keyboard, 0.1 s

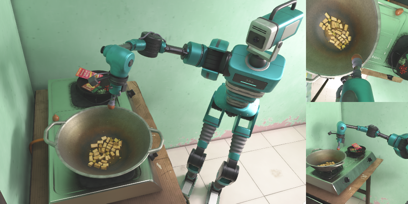R -86 598 699, -17 98 -12, -73 -5 68, 0. Camera 1633, 7 63 77, 99 -11 0

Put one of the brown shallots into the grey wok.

> d3 f13 s21 q2
